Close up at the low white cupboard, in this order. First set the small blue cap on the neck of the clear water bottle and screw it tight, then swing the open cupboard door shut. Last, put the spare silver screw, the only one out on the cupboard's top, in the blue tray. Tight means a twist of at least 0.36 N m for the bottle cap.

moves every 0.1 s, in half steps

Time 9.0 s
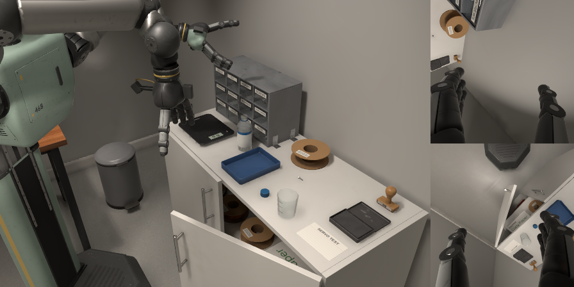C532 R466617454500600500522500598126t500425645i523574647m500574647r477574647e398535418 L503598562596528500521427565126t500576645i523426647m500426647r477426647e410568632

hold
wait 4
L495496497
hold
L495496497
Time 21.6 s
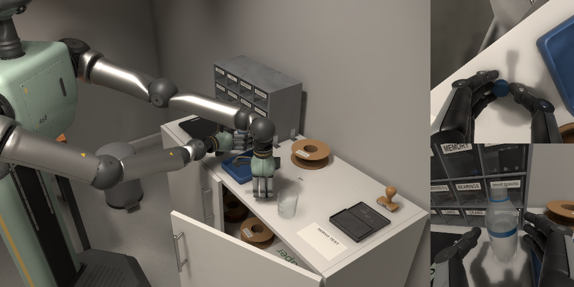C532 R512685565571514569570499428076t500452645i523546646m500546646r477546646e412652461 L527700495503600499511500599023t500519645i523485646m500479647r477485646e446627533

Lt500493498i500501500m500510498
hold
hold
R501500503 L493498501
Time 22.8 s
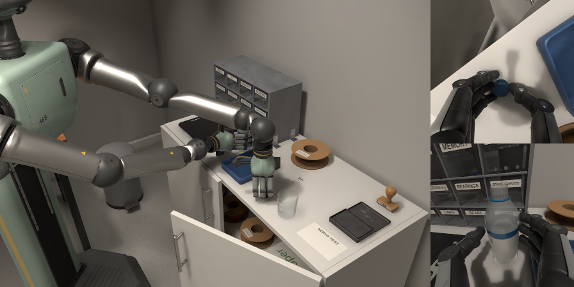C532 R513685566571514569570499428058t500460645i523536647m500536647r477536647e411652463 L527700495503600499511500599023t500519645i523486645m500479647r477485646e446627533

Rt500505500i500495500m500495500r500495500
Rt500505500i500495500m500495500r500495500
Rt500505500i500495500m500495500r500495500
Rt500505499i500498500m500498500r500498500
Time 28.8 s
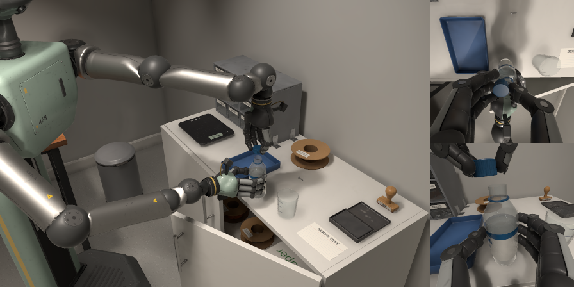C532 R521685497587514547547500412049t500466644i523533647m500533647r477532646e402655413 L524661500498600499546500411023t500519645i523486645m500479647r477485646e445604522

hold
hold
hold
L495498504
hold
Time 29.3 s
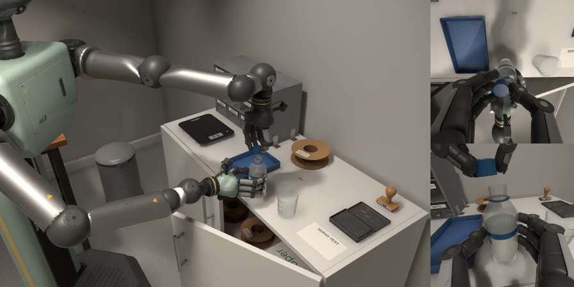C532 R521685497587514547547500412049t500466644i523533647m500533647r477532646e402655413 L524661500498600499546500411023t500519645i523486645m500479647r477485646e445604522

L496498503
hold
hold
L492498494
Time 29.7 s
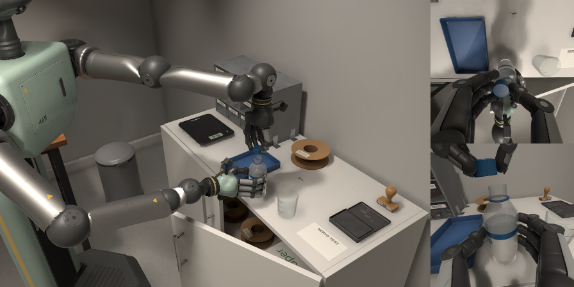C532 R521685497587514547547500412049t500466644i523533647m500533647r477532646e402655413 L524661501498600499546500411023t500519645i523486645m500479647r477485646e445604522

L491500484
L490504481504500493500e493520487
L489506483508500486500e489534483
L487504486509500482500e489538483
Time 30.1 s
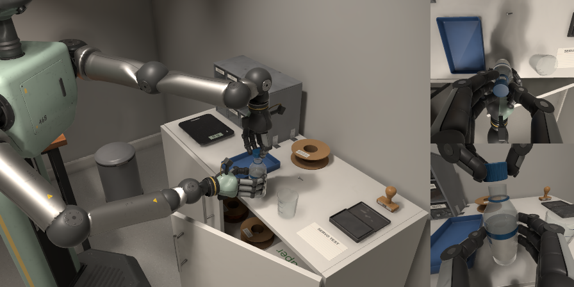C532 R521685497587514547547500412049t500466644i523533647m500533647r477532646e402655413 L523662496505600502546500411023t500519645i523486645m500479647r477485646e443607519

L487502495509500482500
L490504502507500488500
L494504503
hold
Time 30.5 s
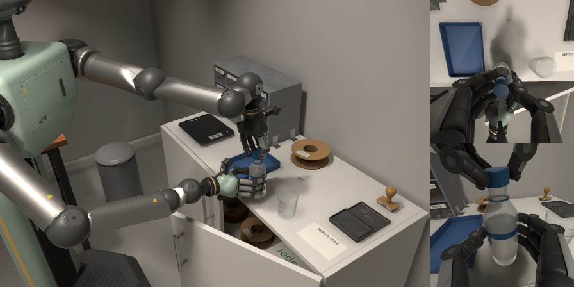C532 R521685497587514547547500412049t500466644i523533647m500533647r477532646e402655413 L522663496512599506546500411023t500519645i523486645m500479647r477485646e442611517

hold
L498498504
L500498504
L502498505
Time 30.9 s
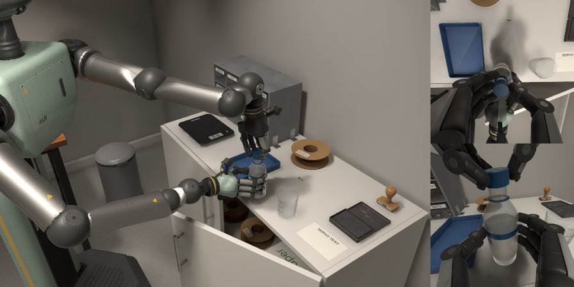C532 R521685497587514547547500412049t500466644i523533647m500533647r477532646e402655413 L523663496512599506546500411023t500519645i523486645m500479647r477485646e442611517

L502498505499500502500
L501500507496500507500
L499500506494500511500
L500500504492500514500
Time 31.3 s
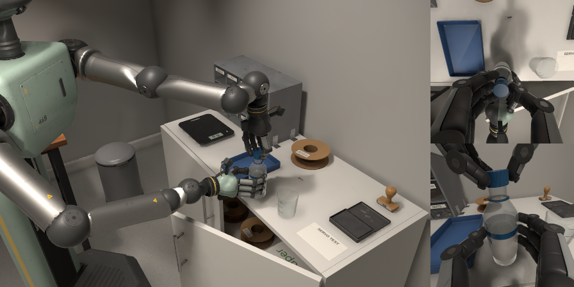C532 R521685497587514547547500412049t500466644i523533647m500533647r477532646e402655413 L524664496507600504546500411023t500519645i523486645m500479647r477485646e443611518

L498502504491500513500t500494498m500510497r500499500
L498504504493500510500
L496504503496500507500
L495504502498500504500
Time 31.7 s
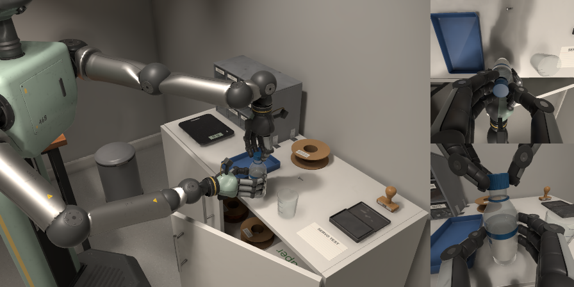C532 R521685497587514547547500412049t500466644i523533647m500533647r477532646e402655413 L524665496498600500546501411023t500519645i523486645m500479647r477484646e444609521

L495504502m500511497r500501500
L495504502r500502499
L494502503t500493498
Rt500527492i500483496r500484496
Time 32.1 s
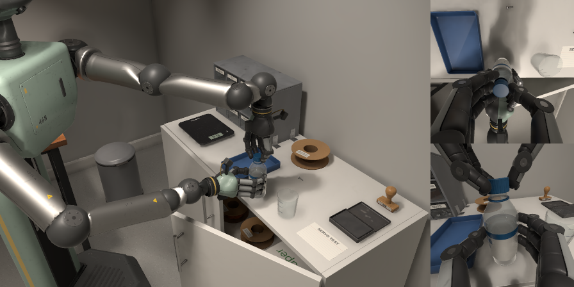C532 R521685497587514547547500412049t500466644i523533647m500533647r477532646e402655413 L524666496498600499546500411023t500519645i523486645m500479647r477485646e444610521

L495500502
hold
hold
L495500502500520500500t500491497i500502500m500513496r500502500
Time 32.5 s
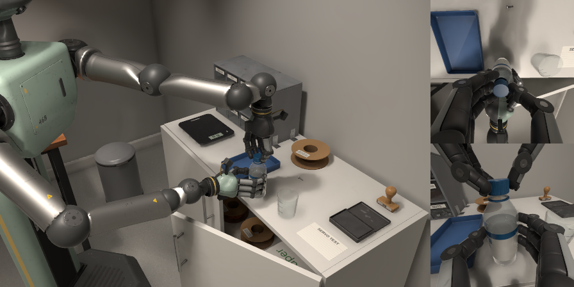C532 R521685497587514547547500412049t500466645i523533647m500533647r477532646e402655413 L524666496498600499544500410023t500519645i523486645m500479647r477485646e444610521

L496500500499544502500t500483493i500506498m500517494r500506498
L494500499499566502500t500475488i500510496m500521492r500511496
L495500497500586500500
L495500497498594499500t500476488i500506498m500523491r500510496e500534509
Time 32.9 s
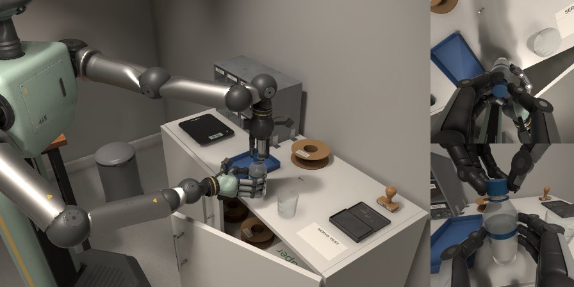C532 R521685496587514546547500412049t500466645i523533647m500532646r477532646e402655413 L524666495498600501490501400021t500517644i523495642m500478647r477487645e444613521

L492500498497596501500t500479491i500501500r500509497
L492500498499594502500t500477489i500501500m500524491r500510497
L492500498499596502500
L491500500499596502500r500510496
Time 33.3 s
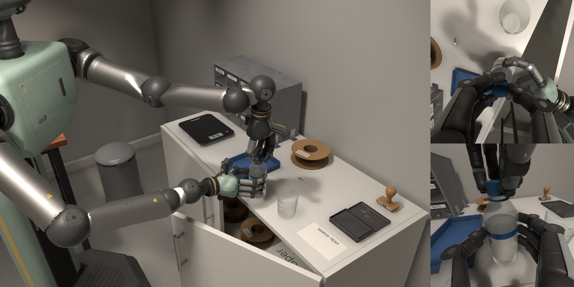C532 R521685496587514546547500412049t500466645i523533647m500533646r477532646e402655413 L523666495498600502426500432021t500517644i523496642m500478647r477487646e444622524

L491500500499596502500
L491500500497594501500
L493500501497594501500
R498500504 L493502501499592502500
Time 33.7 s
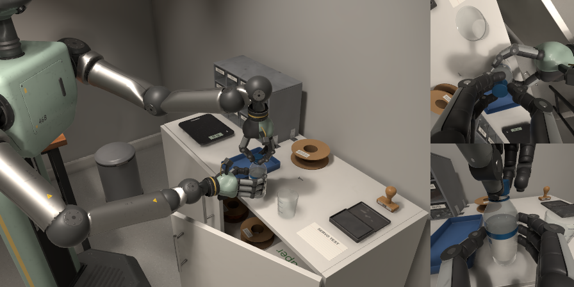C532 R521685496588514546547500412049t500466644i523533647m500533646r477532646e402655413 L522666495501600503400501498021t500517644i523496642m500478647r477487646e443631528

L492502502499594502500
L492502502498594504500
L494504503498596504500
L495504502499594502500
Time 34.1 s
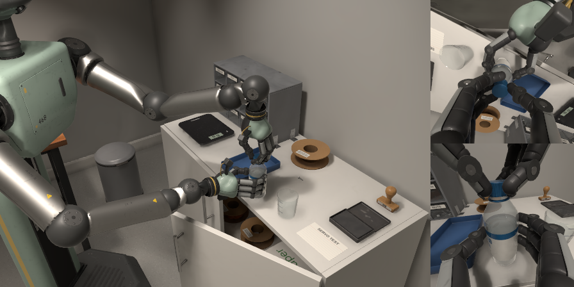C532 R521685496588514546547501412049t500466644i523533647m500533646r477532646e402655413 L521667496502600502424501565021t500517644i523497642m500478647r477487646e441637530

L495504502499594502500
L495506502501596503500
L496506503501596503500
L496506503499594502500
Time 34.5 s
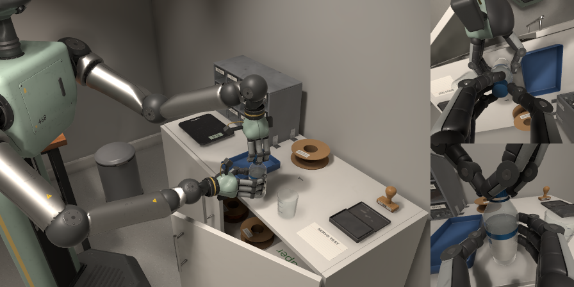C532 R521685496588514546547501412049t500466644i523533647m500533646r477532646e402655413 L520667497503600501477500597021t500517644i523497642m500478647r477487645e440639529

L497506501499594502500
L499506502501596503500m500525490r500509497
L499506502501594503500
L500506500499596502500
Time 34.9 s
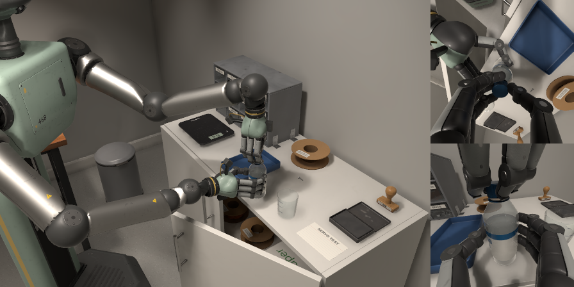C532 R521685496588514546547500412049t500466644i523533646m500533646r477532646e402655413 L521667498503600499555500584021t500517644i523497642m500478647r477487646e441637529

L500506500499596502500
L499506497501594503500
L499506497501592503500
L499506497500578500500
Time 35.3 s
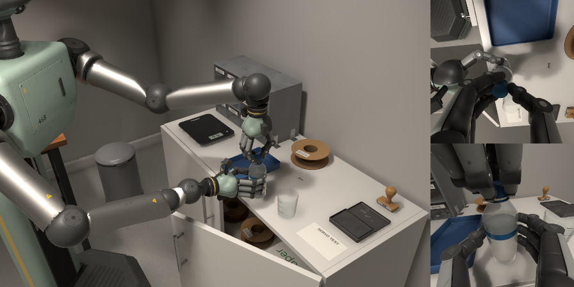C532 R521685496588514546546500411049t500465645i523532646m500532646r477532646e402655413 L522667498501600498595500530021t500517644i523497642m500478647r477489645e444630530

L497506496500556500500
L496504498499532502500m500526490r500504499
L494504499
hold
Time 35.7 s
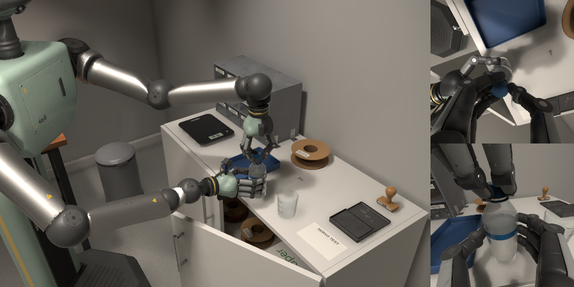C532 R521685496588514545546500411049t500465645i523532646m500532646r477531646e402656413 L523667498501600497599500512021t500517644i523497642m500477647r477491645e445627531

hold
L494504499500512500500
R500500504 L496504500500522500500
L496504498502524501500m500527489r500501499
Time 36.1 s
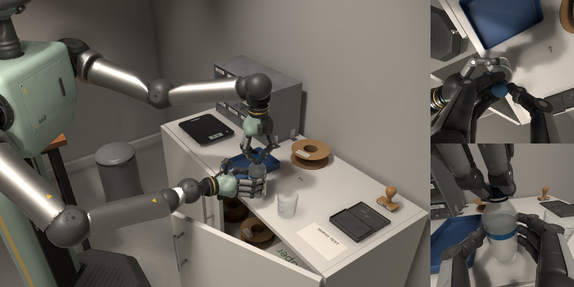C532 R520685496588514545546500411049t500465645i523531646m500532646r477531646e402656413 L523667498501600497600499503022t500516644i523497642m500477647r477491645e446627531

L496504498502524501500
L494504499499516502500
hold
L494504499500504500500
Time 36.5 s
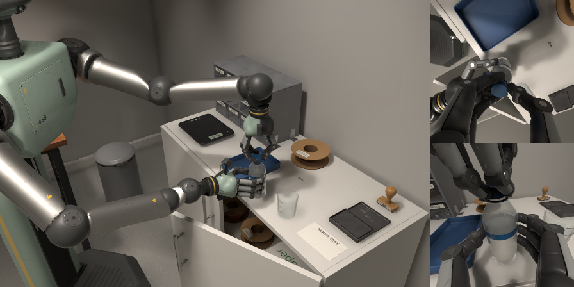C532 R521685496588514545546500411049t500464645i523531646m500532646r477531646e402656413 L523667498500600497600500495022t500516644i523497642m500477647r477491644e446624532

hold
Rt500522495i500489498m500488498r500489498 Lt500483492m500520493r500501500
Rt500508499i500496500m500496500r500496500 L492500498t500494498m500508498r500501500
Rt500499500i500501500m500501500r500501500 L492498498t500501500m500501500r500499500
